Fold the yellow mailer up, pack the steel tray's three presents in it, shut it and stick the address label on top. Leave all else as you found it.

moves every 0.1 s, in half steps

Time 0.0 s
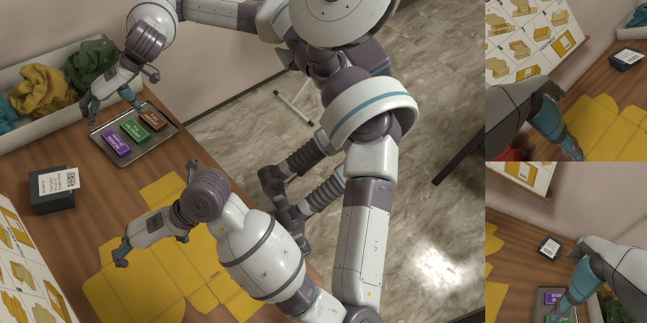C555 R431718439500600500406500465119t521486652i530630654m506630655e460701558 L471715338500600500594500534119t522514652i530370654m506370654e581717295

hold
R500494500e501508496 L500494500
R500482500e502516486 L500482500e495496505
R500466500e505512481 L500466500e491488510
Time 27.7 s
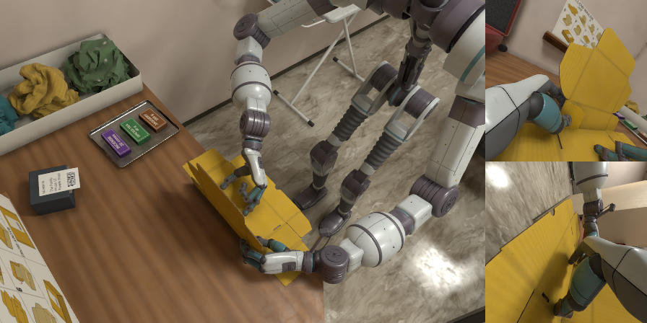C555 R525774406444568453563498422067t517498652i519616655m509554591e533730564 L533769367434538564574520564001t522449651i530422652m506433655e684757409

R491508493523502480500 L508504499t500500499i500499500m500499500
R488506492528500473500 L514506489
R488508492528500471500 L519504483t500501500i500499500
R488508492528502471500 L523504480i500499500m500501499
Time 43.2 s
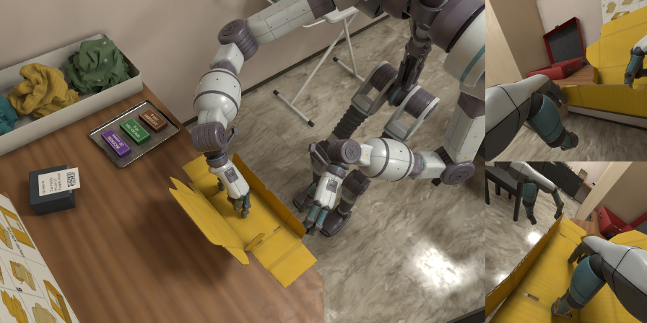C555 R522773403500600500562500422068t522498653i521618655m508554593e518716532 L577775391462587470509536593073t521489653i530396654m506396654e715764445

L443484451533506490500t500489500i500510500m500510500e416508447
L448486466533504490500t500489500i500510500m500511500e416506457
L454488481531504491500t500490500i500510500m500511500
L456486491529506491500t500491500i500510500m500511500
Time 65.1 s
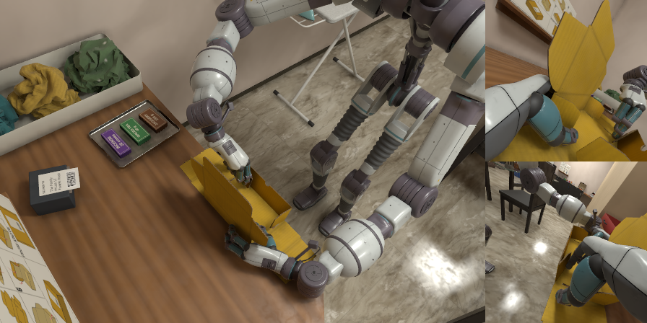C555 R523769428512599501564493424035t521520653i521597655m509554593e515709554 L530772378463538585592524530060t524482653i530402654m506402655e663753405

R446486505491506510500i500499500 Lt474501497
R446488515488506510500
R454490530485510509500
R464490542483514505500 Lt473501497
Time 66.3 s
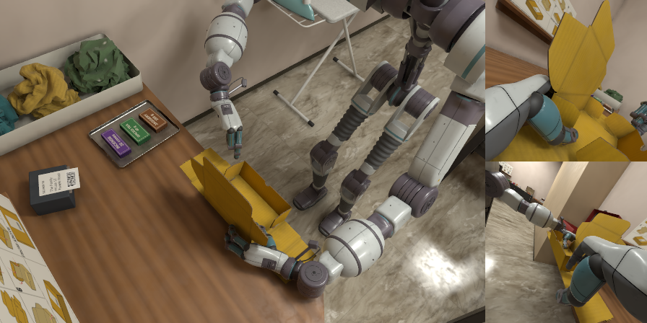C555 R523765452514591462520460411035t521520653i521596655m509554593e528701599 L530772378463538585592524530060t524482654i530402654m506402655e663753405

R556514517481526481500
R553516491480524479500e537524528 Lt474503496i501502501
R545518464480522477500e539552504
R530516450480520477500e546578486
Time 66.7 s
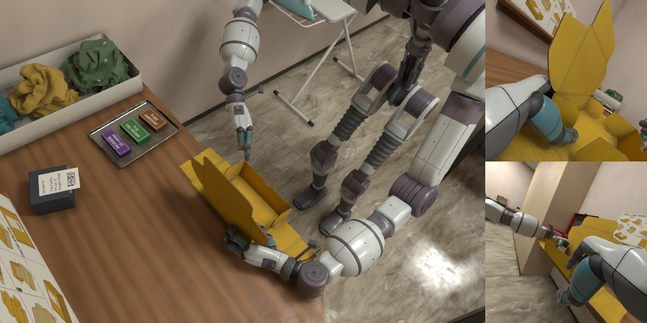C555 R533767450519583448499447415035t521520653i521596655m509554593e536705606 L530772378463538585592524530060t524482653i530402655m506402655e663753405

R508516448482518477500e551588477
R486512454485516480500e548580474
R483508470492510489500e532548483 Li500502499
R493508493497504494500e520522497
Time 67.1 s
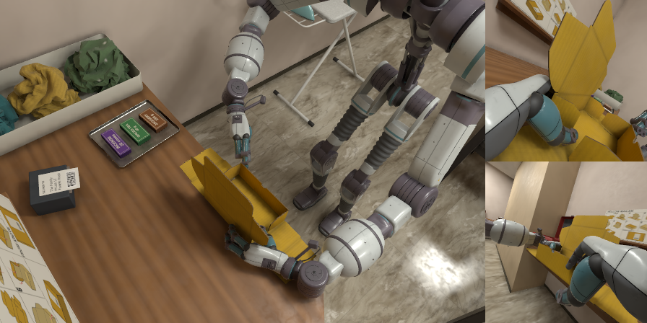C555 R532769440524574437483440422034t521520653i521596655m509554593e545720602 L530772378463538585592524530060t524483653i530402655m506402655e663753405

R499510520492506489500e544526519
R501518542487512480500e585546535
R493526554486514474500e607556533 Lt474502496i500501500
R483530554486514474500
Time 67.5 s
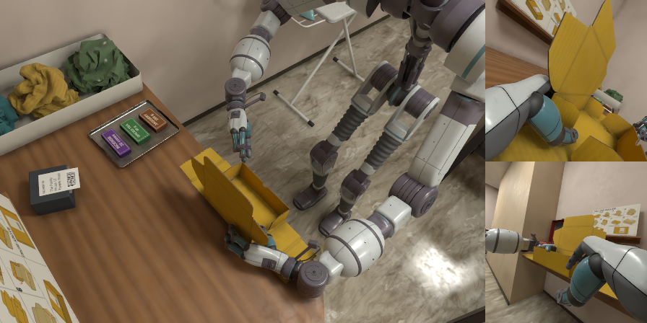C555 R532771449528564429468437430035t521520653i521596655m509554593e560728607 L530772379463538585592524530060t524482653i530402655m506402655e663753405

R474536549488514474500
R469542546487514472500
R465542544487514472500e581550487
R465542544487514472500e584552478
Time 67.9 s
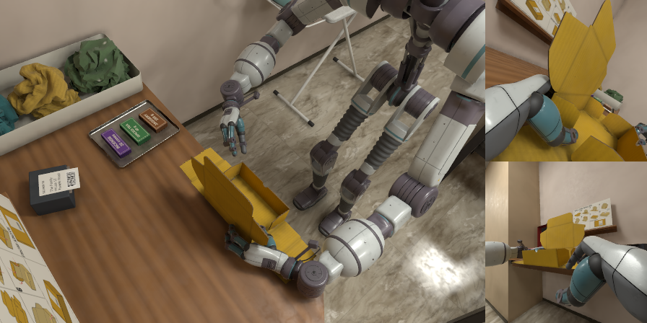C555 R525779460532551420448439440035t521520653i521596655m509554593e578739607 L530772379463538585592524530060t524482653i530402655m506402655e663753405

R467542544487512472500e575548473
R468540540490512475500e568542470 Lt475502497
R480526524493508485500e543526479
Re517510491
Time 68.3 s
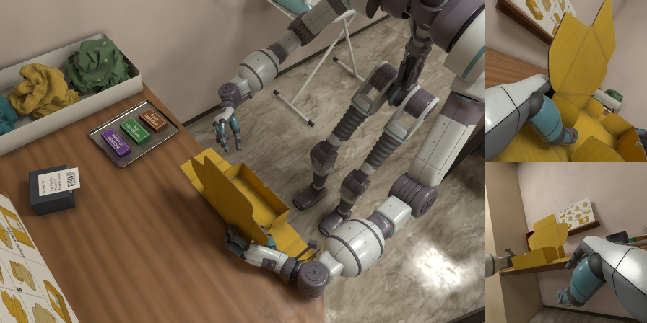C555 R521784467533540415436443448035t521520653i521596655m509554593e592747602 L530772379463538585592524530060t524482653i530402655m506402655e663753405

hold
R497504496
R491506497 Lt485500499i500501500m500502500
R466524502 L500524500t494497500i500502500
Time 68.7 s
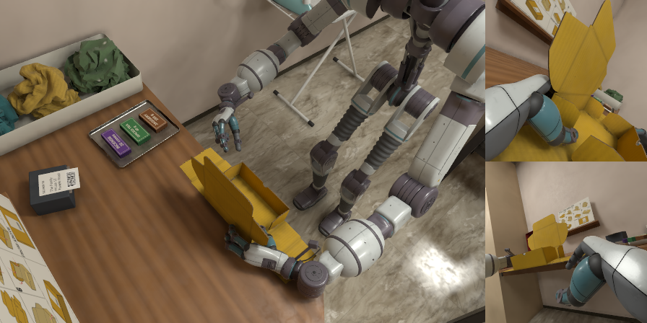C555 R520785467533540415436443448035t521520653i521596655m509554593e592747601 L530773378463538585592524530059t525482653i530402655m506403655e663753405

R440538504 L502522502t497492499i500506499m500503499
R433528489 Lt496487498i500510499m500504499
R443504475 Lt493490499i500509499m500503499
R464468478e463488496 Lm500503500
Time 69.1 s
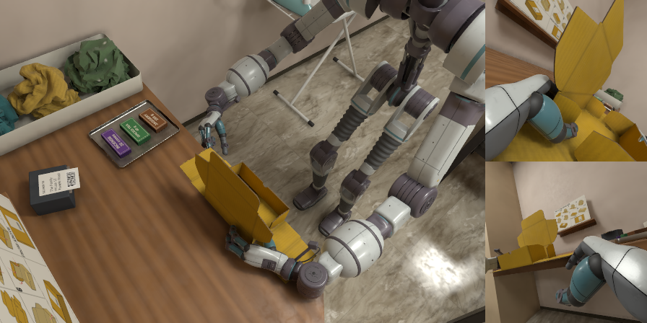C555 R507788464534540415436443448035t521520653i521596655m509554593e584750593 L530774378462539584592525530045t529471652i530406654m506406654e663754406

R486440486e472476525 L502510502t493499500
R502426486e481474534 Lt493501500i500504500
R509428480e486478527 Lt493503500i500503500
R513430471499498506500e485482517 L500512502t493504500
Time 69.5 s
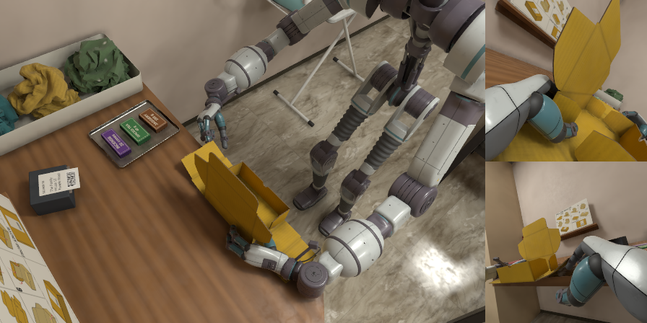C555 R507773460533541415436443448034t521520653i521595655m509554593e579745599 L530774379462539584592526530044t529471652i530406654m506408654e663753406

R518434463498494514500e483490505 Lt493504501i500503500
R521440454497490519500e479496493 Lt493504501i500502500
R524448447498488523500e473500482 Lt492504501m500500501
R523458441498488527500e471504472 Lt492505500
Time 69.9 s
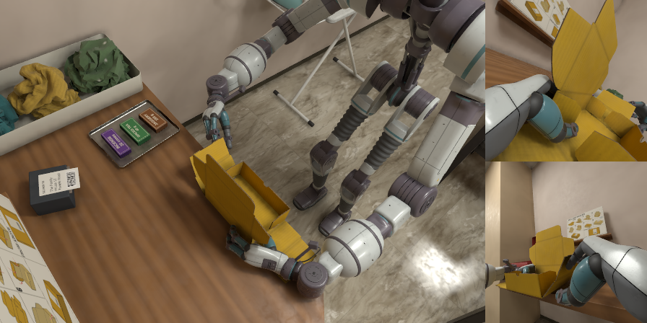C555 R512761451533545417450434444034t521520653i521595654m509554593e574743598 L530774378462538584592526530045t529472653i530405655m506408654e663753406

R520466438497488531500e470506464
R516474437497488533500 Li500502500m499499500
R514482437499488533500 Lt492505501
R513494433500486526500
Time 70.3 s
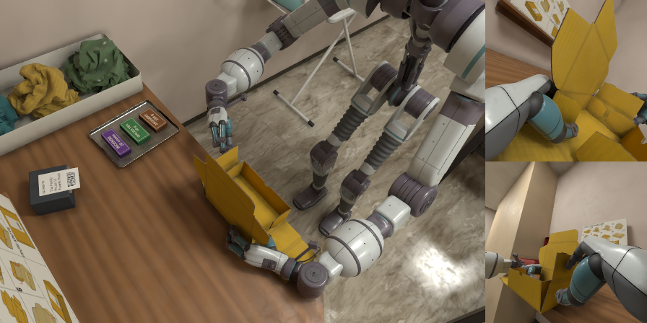C555 R515756437528551419472424442034t521520653i521595654m509554593e568745590 L530774379462538584592526530046t529473653i530405655m506407654e663753406

R513504429501484518500
R510508440511486516500 L500514500
R509508458522490521500e424456494
R506506475528494524500i500502501e413436514
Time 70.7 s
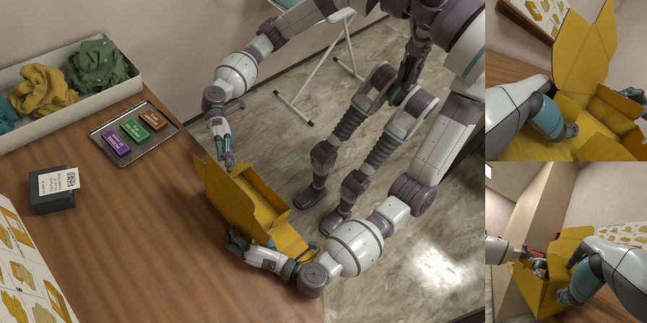C555 R518757426527563427489427433034t521520653i521595654m509554593e557742582 L530774378462538584592526529046t530473653i530406655m506407654e663753406

R505506481528496524500e414430516
R505504483526496524500
R505502483526494524500
R506504485529494526500
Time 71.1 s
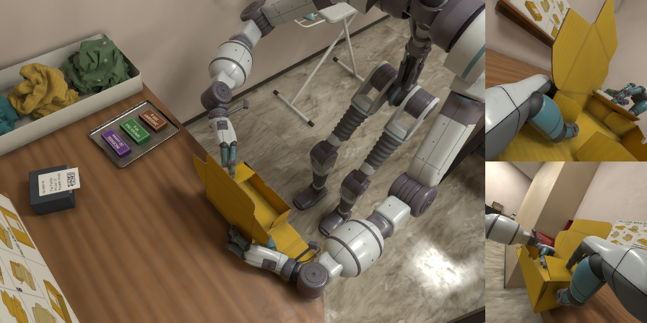C555 R519758424517580442503441419035t521520653i521597655m509554593e539728584 L530774379462538584592526529046t530473653i530406655m506407654e663753406

R504504485526496524500i501499499
R502502489516498513500
hold
Ri500499500
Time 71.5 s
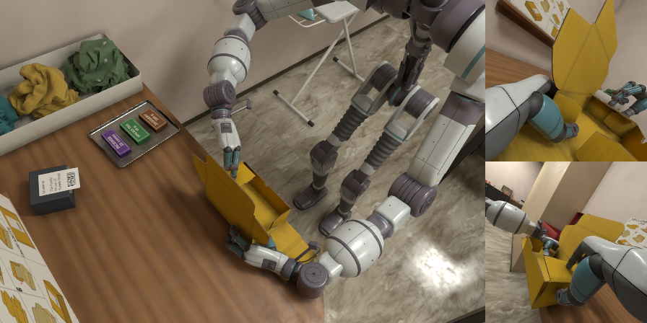C555 R519759423510586450509449414035t521520653i522597654m509554593e531720582 L530774378462538584592526529046t530473653i530406655m506407654e663753406

hold
R498504498
R502506498505498505500t500503500i500498500
R509510494515496518500t500505500i500495500
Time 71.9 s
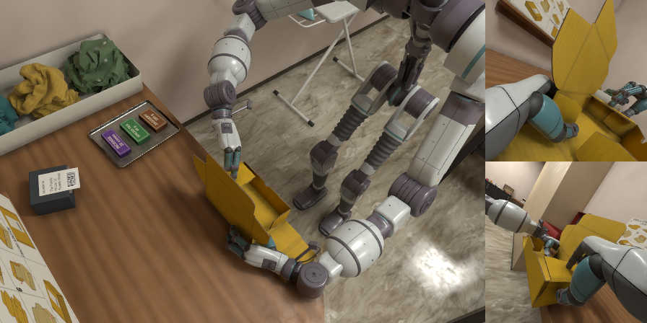C555 R520759423508588452511452413034t521521653i521597654m509554593e531720582 L530774379462538584592526530046t530473653i530406655m506407654e663753406

R514512489523492527500
R512514486525490530500t500499500
R508516487523486531500i501495500
R504518489521482531500t501504500i500497500m500500499
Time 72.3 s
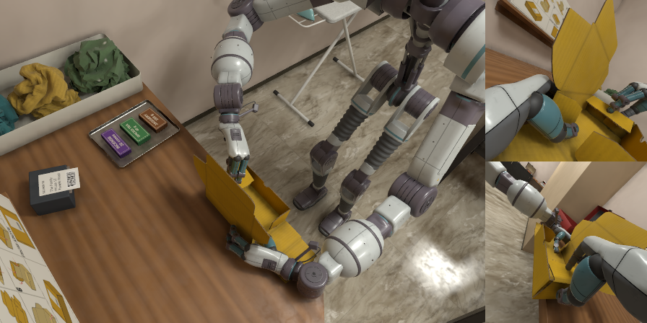C555 R521762421491594467528471408032t521521653i522592654m509554593e526717575 L530774379462538584592526529046t530473653i530406655m506407654e663753406

R501518494521480531500t501508499i500496500m500500498
R499514494519478529500t501509499m500500497
R499512496517476528500t500507499i500495499m500500497e477482469
R498514498514474526500i501495499m500500497
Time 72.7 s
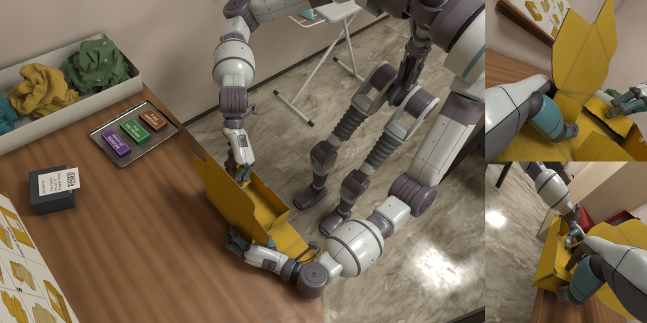C555 R521764421474594476547490412024t522527653i522590654m509554590e522715569 L530774378462538584592526529046t530473653i530406655m506407654e663753406

R496514499512474524500
R496512499510472523500t500504500
R494510501509474519500i500497500
R492506503t500503500i500497500
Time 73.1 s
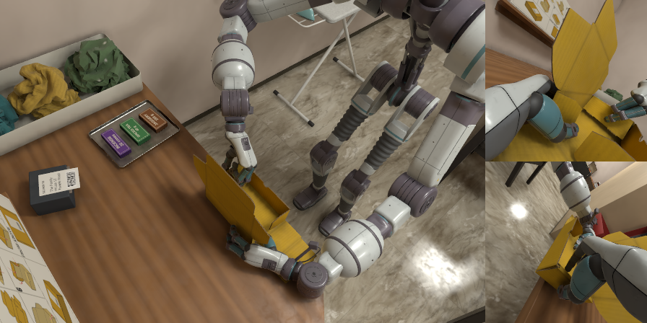C555 R520766421464590476563504422019t522531653i522587654m509554588e519712565 L530774378462538584592526530046t530473653i530406655m506407654e663753406

R493506505502496502500i500496500
R491502510t500503500
R489502510498498498500t500503500i500495500
R491500508495496495500i501494499
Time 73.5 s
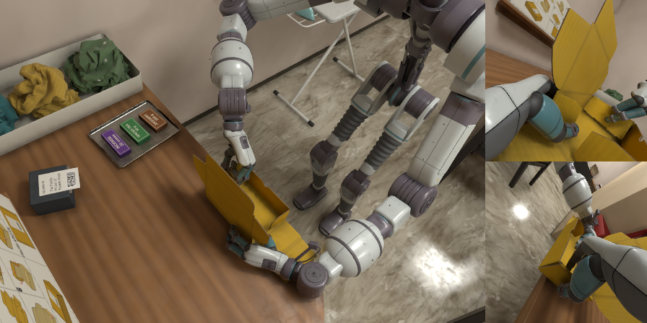C555 R518766423466590475564503424016t522534653i522587655m509554588e518711566 L530774379462538584592526530046t530473653i530406655m506407654e663753406

R493500505490494491500t500503499i501493499
R494500503490496491500i501493499
hold
L502514500
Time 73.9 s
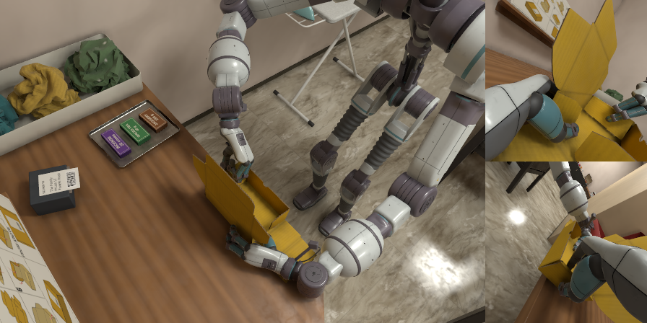C555 R518766423470590470566497425013t522537652i523585654m509554588e519710569 L530774379462538584592526530046t530473653i530406655m506407654e663754406

R498502498 L500502498500500500500
hold
Rt500501500
Ri501495499
hold
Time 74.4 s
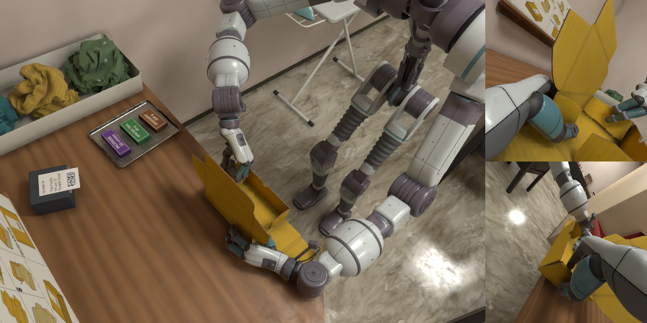C555 R518766423470590470566497425011t522537652i523584654m509554588e519710569 L530774379462538584592526530047t529474653i530406655m505407654e663754406

hold
R501500504497498496500
R501498506495496495500
R497498507490494491500t500501500
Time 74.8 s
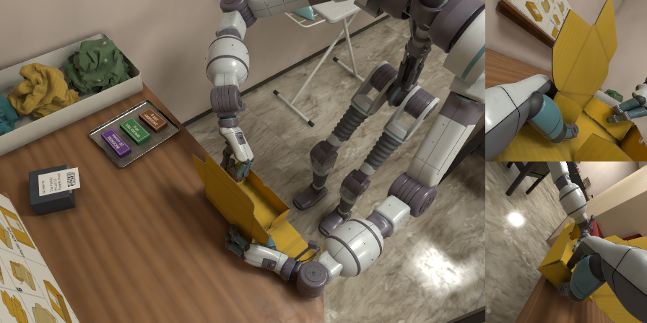C555 R518766423473590467568493427011t522537652i523584654m509554588e519710570 L530774379462538584592526530048t528474653i530407655m505407654e663754406

R495500505488492488500m500500499 Lt493502500i500501500m500501500
R495500505486492488500t500501500i501495499
R493500505486492488500t500501500
R495500505486492488500t500502500i501493499
